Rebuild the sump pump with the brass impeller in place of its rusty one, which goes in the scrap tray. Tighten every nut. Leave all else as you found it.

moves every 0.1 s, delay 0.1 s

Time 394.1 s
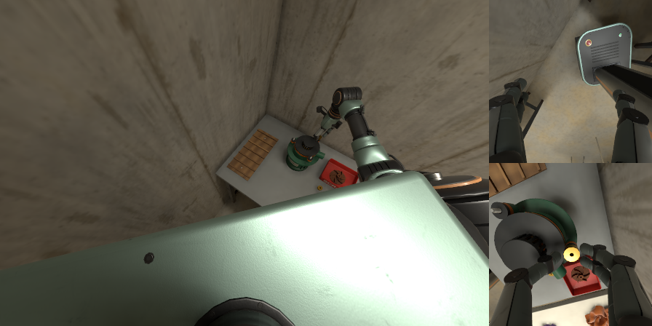C564 R595667366500600499575500567028t500477645i512522646m488522647e596609287 L432704224500600500600500494126t500575646i512426647m488426647e440597162

R500499499500439500500
R500499499500440500500
R500499499500439500500
R501499499500439500500
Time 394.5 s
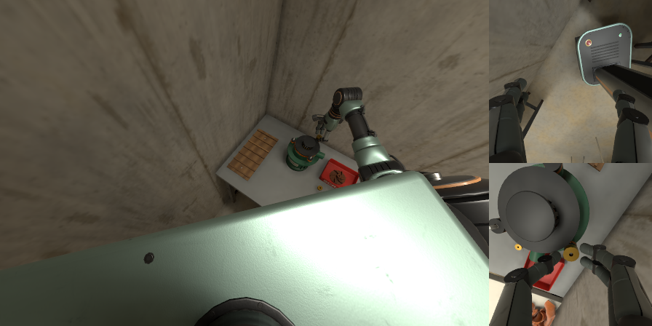C564 R596667366501600500500500600028t500477645i512522646m488522647e597609286 L432704224500600500600500494126t500575646i512426647m488426647e440597162

R501499499500440500500
R500499499500439500500
R500499500500439500500
R500499500500440500500
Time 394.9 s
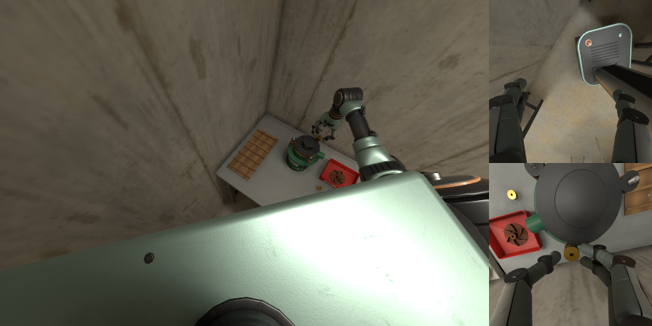C564 R596667366501600500425500566028t500477645i512522646m488522647e597608286 L432704224500600500600500494126t500575646i512426647m488426647e440597162

R500499500500441500500
R499499500500440500500
R499499501500439500500
R499499500500440500500
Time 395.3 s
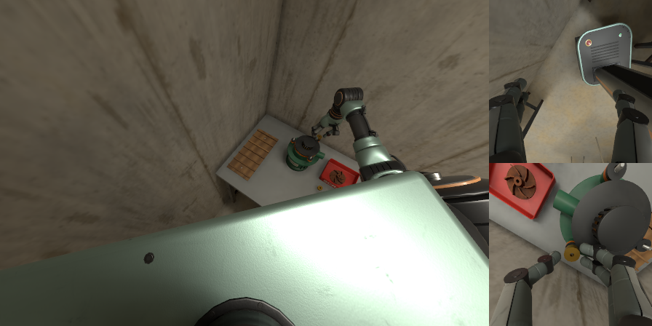C564 R596667366500600501403500477028t500477645i512522646m488522647e597608286 L432704224500600500600500494126t500575646i512426647m488426647e440597162

R499500500500439500500
R499502500500440500500
R499503500500446500500
R499503499500454500500
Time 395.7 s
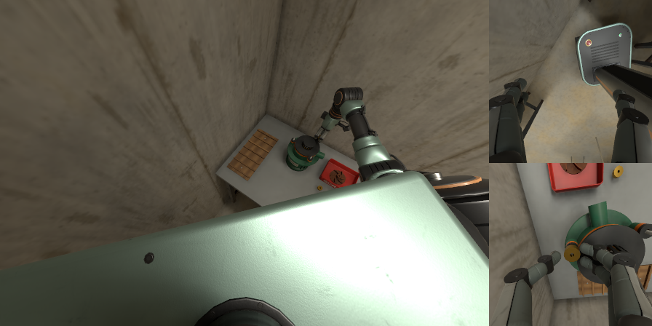C564 R596668367499600500453500412028t500477645i512522646m488522646e596608287 L432704224500600500600500494126t500575646i512426647m488426647e440597162

R499501500501471500500
hold
R499499499500497500500
hold
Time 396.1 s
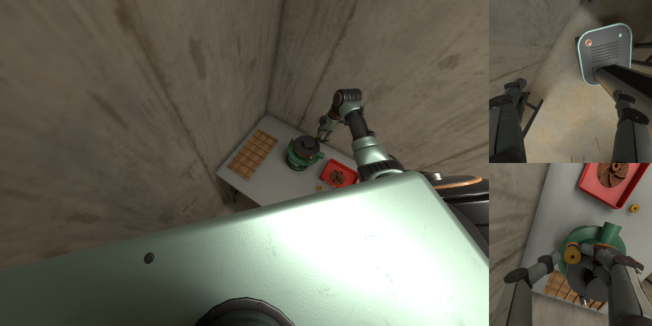C564 R596668367499600501485500401028t500477645i512522646m488522646e596609287 L432704224500600500600500494126t500575646i512426647m488426647e440597162

R500499499m500499500
Rt500504500i500496500m500495500
R500499499500502500500
R500499499500504500500t500504500m500495500
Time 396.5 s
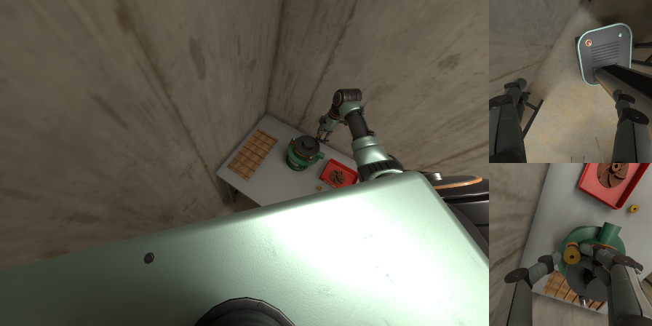C564 R596668367499600500485500401023t500479645i512520646m488519647e596609287 L432704224500600500600500494126t500575646i512426647m488426647e440597162

R500499499500507500500t500504500i500496500m500495500
R500499499500515499500t500504500i500496500m500499500
R500499499500526499500t500499500i500499500
R500499499500538500500t500507497i500496498m500493497
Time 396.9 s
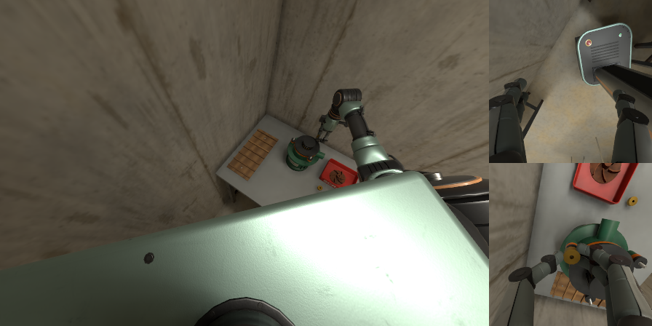C564 R596668366500600500464500407019t500482646i512517646m488518647e596609287 L432704224500600500600500494126t500575646i512426647m488426647e440597162

R500499499501549500500t500514494i500491497m500487495
R500499499501557500500t500511496i500494498m500491497
R500498499500559500500t500511496i500493498m500490497
R500498499500558500500t500511495i500492497
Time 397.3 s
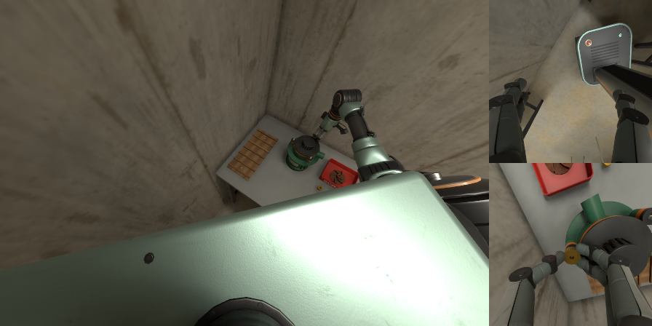C564 R596669366500600501416500446015t500484644i512516646m488516646e596609286 L432704224500600500600500494126t500575646i512426647m488426647e440597162

R499499499500560500500t500512495i500491497m500489496
R499499499500560500500
R499498499500560500500t500514494i500490496m500487495
R499498499500560500500t500516493i500488495m500486495
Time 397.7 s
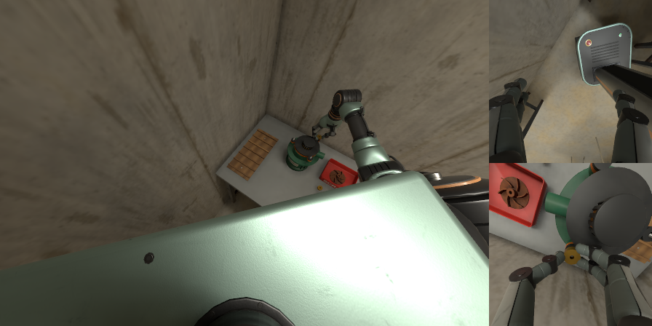C564 R596669366500600500407500537015t500484644i512515646m488516646e596609287 L432704224500600500600500494126t500575646i512426647m488426647e440597162

R499499499500559500500t500514494i500490496m500488495
R499498499500560500500t500513495i500491497m500489496
R499498499500559499500t500515494i500490497m500488496
R499498499500559499500t500517493i500488496m500486495
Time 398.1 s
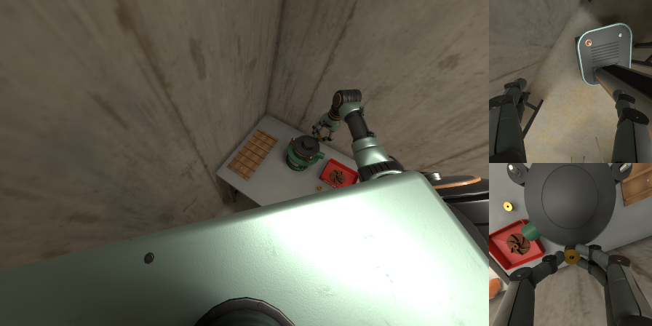C564 R596669366500600500463500593014t500484645i512515646m488515646e596609286 L432704224500600500600500494126t500575646i512426647m488426647e440597162

R499498500500560500500t500512495i500492497m500490496
R499499500500560500500
R499499500500560500500
R499498500500559500500t500515494i500491497m500489496
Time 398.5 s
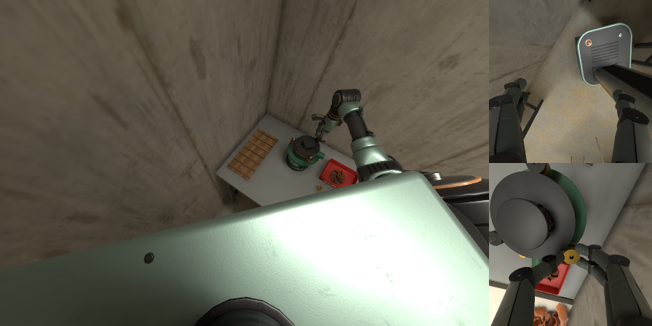C564 R596669366500600499535501594015t500483645i512515646m488515646e596609287 L432704224500600500600500494126t500575646i512426647m488426647e440597162

R499498500500559500500t500513495i500492497m500490497
R499498500500559500500
R499499500500559499500
R500499500500560499500
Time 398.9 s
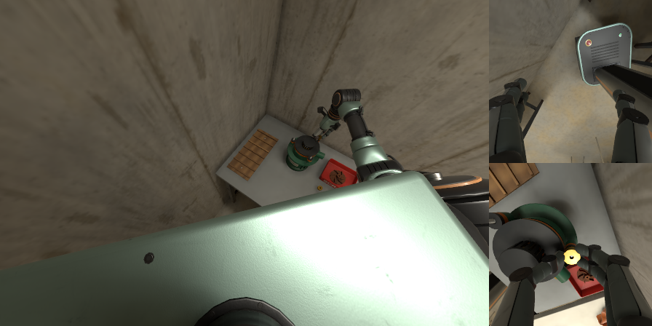C564 R595669366500600499593501538015t500483645i512515646m488516646e596609287 L432704224500600500600500494126t500575646i512426647m488426647e440597162

R500498500500559500500
R500498500501554500500m500489496
R500499500501545500500t500515493i500490496m500487495
R500498499500530500500t500517492i500488495m500485494
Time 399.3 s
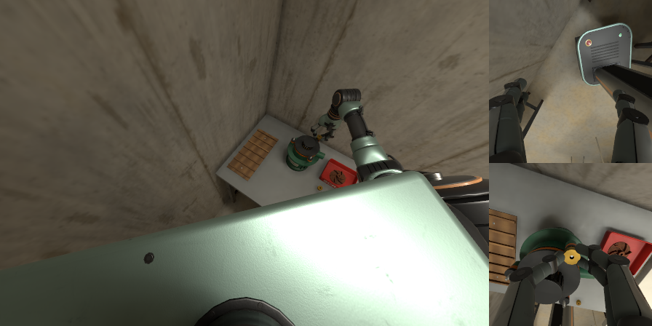C564 R595669366499600500589500455015t500484645i512515646m488516647e596609287 L432704224500600500600500494126t500575646i512426647m488426647e440597162

R500498499500514500500t500518492
Rm500485494
hold
Rt500517492
Rt500508497i500494498m500493498
Rt500499500i500501500m500501500
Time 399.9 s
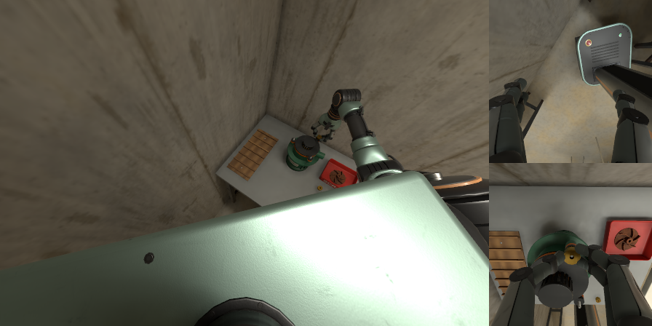C564 R595669366499600500584500445014t500484645i512515646m488516646e596609287 L432704224500600500600500494126t500575646i512426647m488426647e440597162

Rt500498500i500502500m500502500
Rt500498500i500503500m500503500
Rt500497500i500504500m500503500
Rt500494500i500507500m500507500
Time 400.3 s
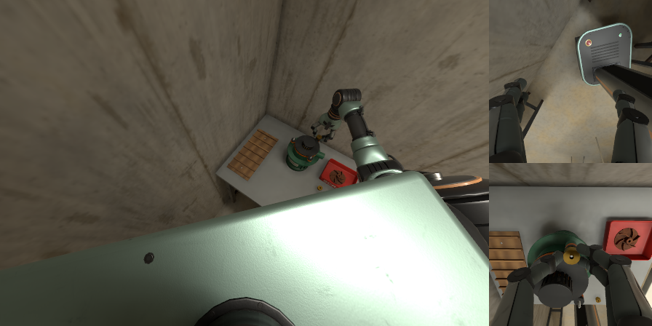C564 R596668366499600500583500445021t500480645i512518646m488519647e596609287 L432704224500600500600500494126t500575646i512426647m488426647e440597162

R499499499t500494500i500507501m500506500
Rm500504500
hold
Ri500501500
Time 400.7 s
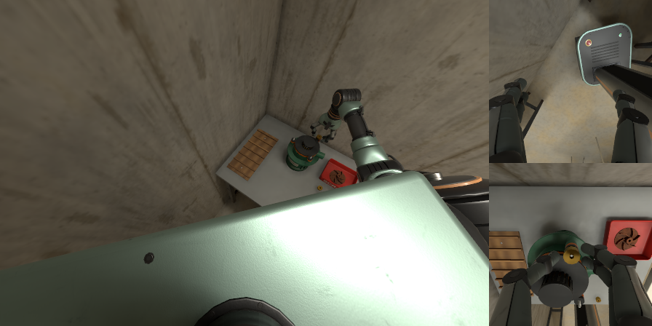C564 R595668366499600500583500445033t500474645i512524647m488524647e596609287 L432704224500600500600500494126t500575646i512426647m488426647e440597162

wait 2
R499492499
R499481499500499500500
R499474493500493500500
R497474483500484500500
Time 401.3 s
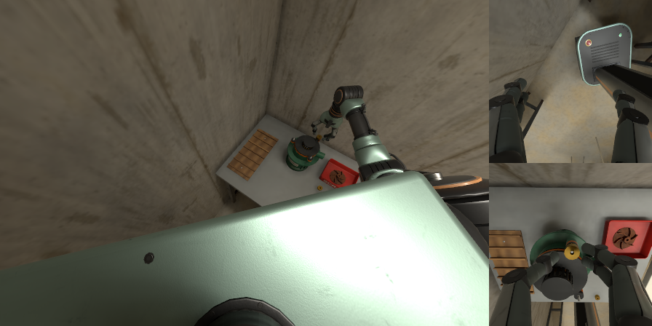C564 R595663366499600500585501448033t500474645i512524647m488524647e598607286 L432704224500600500600500494126t500575646i512426647m488426647e440597162

R494477468500473500500
R491482454500465500500
R488491443500459500500
R487502438499457500500
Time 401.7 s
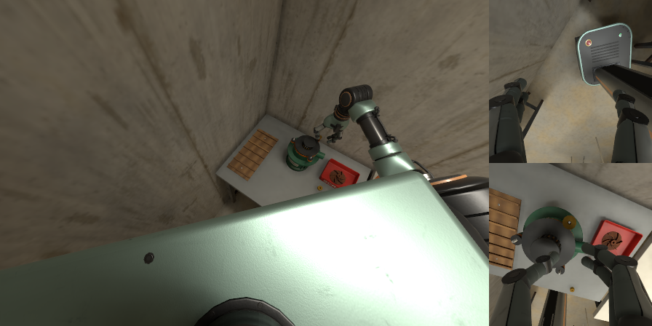C564 R592656349500600501600500491033t500474645i512524647m488524647e612603272 L432704224500600500600500494126t500575646i512426647m488426647e440597162

R487514438499455500500
R488525442499455501500
R487533445499455501500
R487537447499454501500
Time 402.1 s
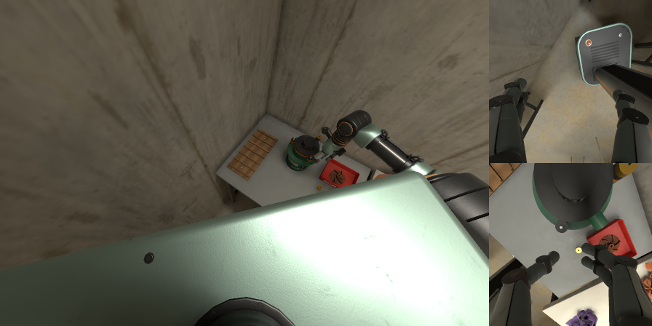C564 R586665325500600500585500552033t500474645i512524647m488524647e623594256 L432704224500600500600500494126t500575646i512426647m488426647e440597162

R487538449499455500500
R488539449500455500500
R487538450500455500500
R487538450500455500500
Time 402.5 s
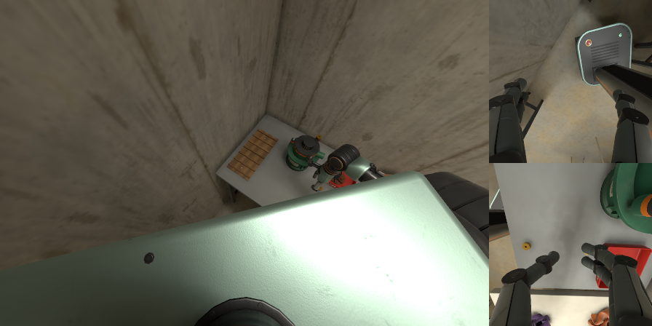C564 R581681305500600500538500593033t500474645i512524647m488524647e617599239 L432704224500600500600500494126t500575646i512426647m488426647e440597162

R486538448499454500500
R486536448499455500500
R487533452500458500500
R488529457500462500500
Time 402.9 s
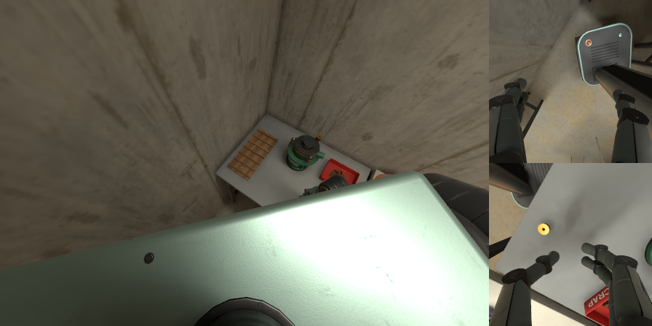C564 R576694287500600500483500599033t500474645i512524647m488524647e607604223 L432704224500600500600500494126t500575646i512426647m488426647e440597162

R491522466500470500500
R493516476500479500500
R496509487500488500500
R498504495
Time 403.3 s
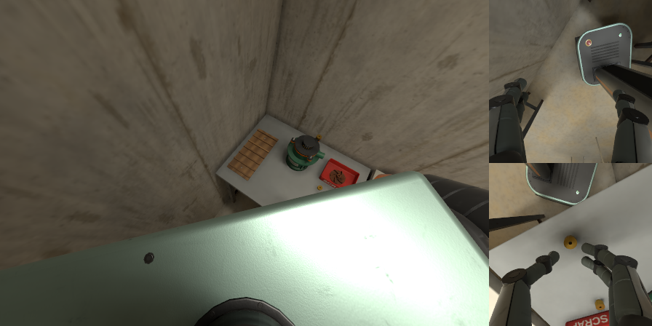C564 R572703274500600500448500585033t500474645i512524647m488524647e596605210 L432704224500600500600500494126t500575646i512426647m488426647e440597163

hold
R500500501499500500500
hold
hold
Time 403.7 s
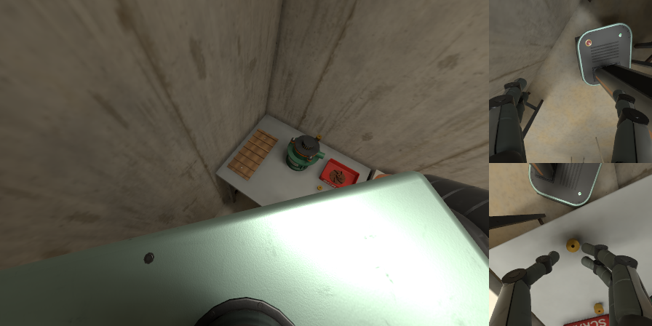C564 R572704273500600500446500584033t500474645i512524647m488524647e594605209 L432704224500600500600500494126t500575646i512426647m488426647e440597162

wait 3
R500500502
R500501502
hold
hold
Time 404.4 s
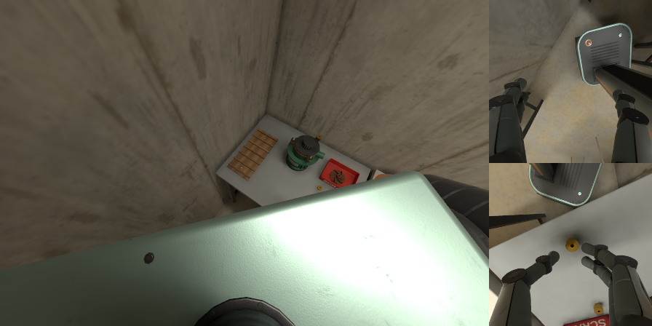C564 R572704274500600500446501584033t500474645i512524647m488524647e594605209 L432704224500600500600500494126t500575646i512426647m488426647e440597162

hold
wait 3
R497509500
R495518500
R496522500
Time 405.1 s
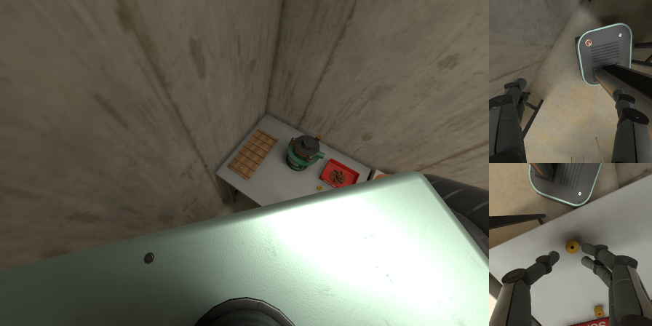C564 R571708273500600500446501584033t500474645i512524647m488524647e591607209 L432704224500600500600500494126t500575646i512426647m488426647e440597162

R499518500
R500511500
hold
R500500501
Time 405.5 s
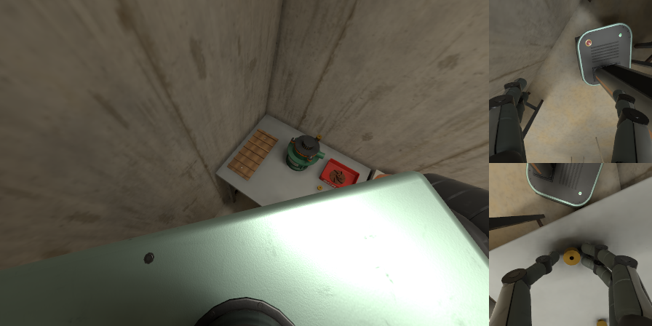C564 R571713273500600500446501584033t500474645i512524646m488524647e588610210 L432704224500600500600500494126t500575646i512426647m488426647e440597162

hold
Rt500503500i500496500m500495500
Rt500511500i500488500m500488500
hold
Rt500509500i500495500m500494500
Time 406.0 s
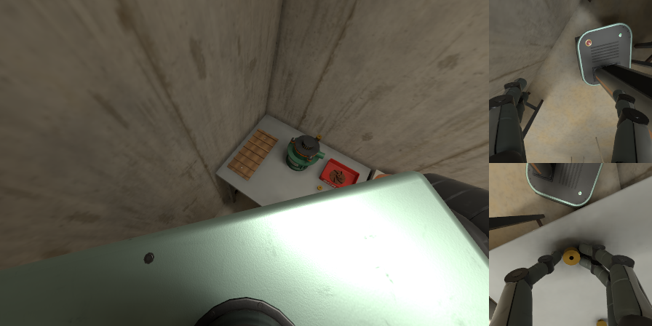C564 R571713273500600500446501584021t500480645i512519647m488518647e588610210 L432704224500600500600500494126t500575646i512426647m488426647e440597162

Rt500501500
Rt500510496i500493497m500490496
Rt500520490i500484493m500482492
Rt500527486i500479491m500476489
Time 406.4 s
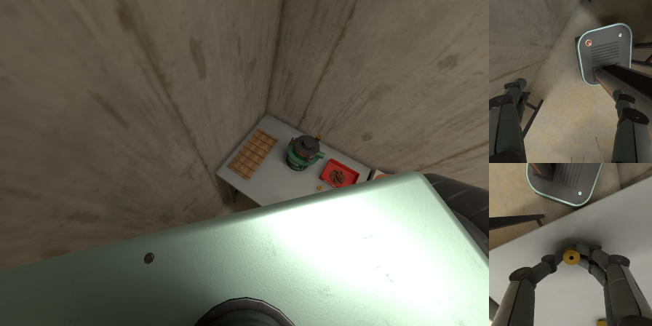C564 R571713273501600500446501584016t500483645i512515646m488516647e588610210 L432704224500600500600500494126t500575646i512426647m488426647e440597162

R499499501
R500493502500498500500
R500485504500495500500
R502480511500486500500
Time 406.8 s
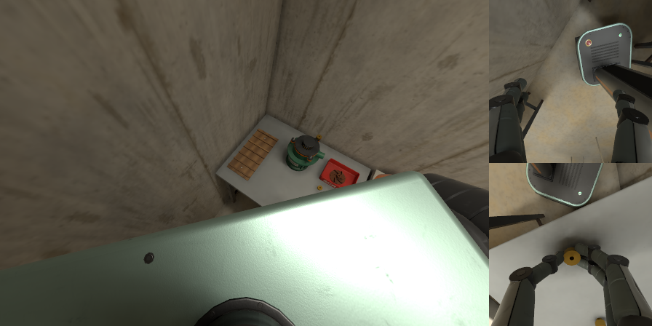C564 R571711274500600500444500583014t500484645i512514646m488516647e588609210 L432704224500600500600500494126t500575646i512426647m488426647e440597162

R503478521500475500500
R505473532500463500500
R506467539500455500500
R506462543500449500500
